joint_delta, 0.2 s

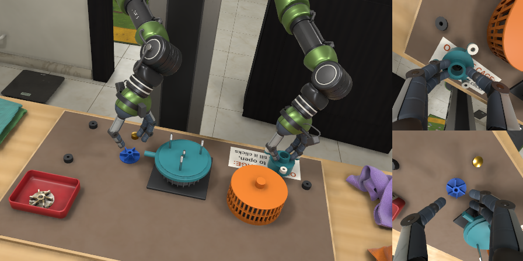R joints -20 -2 78 -42 -72 -91, 432 -165 80, 1 -2 -100, -54 84 -2, 44, tips 0 -31 145, 12 29 146, -12 30 147. L joints 10 7 67 38 -75 85, 477 235 72, -1 5 -100, 26 -96 -5, 26, tips 0 22 145, 12 -21 146, -12 -21 146. Torso joints 823. Base. Camera 1149 -153 740, -74 16 -65, 10 99 12

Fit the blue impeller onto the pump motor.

R499510454488514540500t500500500i500500500m500500500 L500499503500499501485t500492497i500508498m500506498 B500500500
